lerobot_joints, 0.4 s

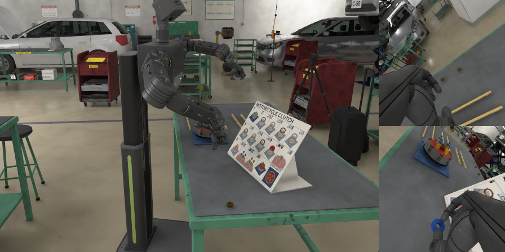R joints 62 75 -98 120 95 -35 -50, 342 -215 941, -2 0 -100, 16 99 0, 9, tips 15 24 91, 15 53 92, 5 38 52, -9 36 47, -18 35 43. L joints 60 102 -62 132 60 -66 65, 402 420 1138, 0 0 -100, -91 -42 0, 16, tips 14 -19 91, 14 -59 91, 5 -37 62, -8 -33 56, -18 -33 50. Torso joints 852. Base. Camera 474 -1608 1504, -17 94 -31, 98 18 0
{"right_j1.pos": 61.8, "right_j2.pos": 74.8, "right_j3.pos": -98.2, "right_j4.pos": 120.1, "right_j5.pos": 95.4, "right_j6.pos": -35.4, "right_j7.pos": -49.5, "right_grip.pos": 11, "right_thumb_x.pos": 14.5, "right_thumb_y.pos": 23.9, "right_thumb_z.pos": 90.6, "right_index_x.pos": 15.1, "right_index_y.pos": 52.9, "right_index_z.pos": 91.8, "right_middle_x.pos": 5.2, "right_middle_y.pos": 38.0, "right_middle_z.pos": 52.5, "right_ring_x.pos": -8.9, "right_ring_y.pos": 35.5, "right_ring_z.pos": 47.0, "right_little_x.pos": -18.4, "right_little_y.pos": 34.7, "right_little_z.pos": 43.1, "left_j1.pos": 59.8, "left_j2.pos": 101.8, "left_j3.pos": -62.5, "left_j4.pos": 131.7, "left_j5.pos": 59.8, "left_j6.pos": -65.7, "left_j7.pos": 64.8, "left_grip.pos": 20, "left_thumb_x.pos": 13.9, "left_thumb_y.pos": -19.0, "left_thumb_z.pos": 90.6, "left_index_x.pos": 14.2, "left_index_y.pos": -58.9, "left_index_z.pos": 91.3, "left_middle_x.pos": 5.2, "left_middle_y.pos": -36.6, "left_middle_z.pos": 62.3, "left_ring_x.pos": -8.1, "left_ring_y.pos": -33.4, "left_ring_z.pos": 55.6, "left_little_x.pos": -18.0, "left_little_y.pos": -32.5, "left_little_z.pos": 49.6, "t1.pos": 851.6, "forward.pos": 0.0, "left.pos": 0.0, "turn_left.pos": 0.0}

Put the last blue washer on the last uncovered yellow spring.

{"right_j1.pos": 61.2, "right_j2.pos": 59.4, "right_j3.pos": -96.4, "right_j4.pos": 128.2, "right_j5.pos": 67.2, "right_j6.pos": -39.0, "right_j7.pos": -10.2, "right_grip.pos": 0, "right_thumb_x.pos": 14.7, "right_thumb_y.pos": 30.4, "right_thumb_z.pos": 87.7, "right_index_x.pos": 16.0, "right_index_y.pos": 46.9, "right_index_z.pos": 89.0, "right_middle_x.pos": 5.2, "right_middle_y.pos": 38.0, "right_middle_z.pos": 52.4, "right_ring_x.pos": -9.0, "right_ring_y.pos": 35.6, "right_ring_z.pos": 46.6, "right_little_x.pos": -18.0, "right_little_y.pos": 34.7, "right_little_z.pos": 43.3, "left_j1.pos": 59.8, "left_j2.pos": 101.9, "left_j3.pos": -62.5, "left_j4.pos": 131.7, "left_j5.pos": 59.9, "left_j6.pos": -65.6, "left_j7.pos": 64.8, "left_grip.pos": 20, "left_thumb_x.pos": 14.0, "left_thumb_y.pos": -18.9, "left_thumb_z.pos": 90.6, "left_index_x.pos": 13.9, "left_index_y.pos": -58.5, "left_index_z.pos": 91.3, "left_middle_x.pos": 5.3, "left_middle_y.pos": -36.6, "left_middle_z.pos": 62.4, "left_ring_x.pos": -8.1, "left_ring_y.pos": -33.4, "left_ring_z.pos": 55.7, "left_little_x.pos": -17.5, "left_little_y.pos": -32.9, "left_little_z.pos": 48.8, "t1.pos": 851.6, "forward.pos": 0.1, "left.pos": -0.2, "turn_left.pos": 0.0}
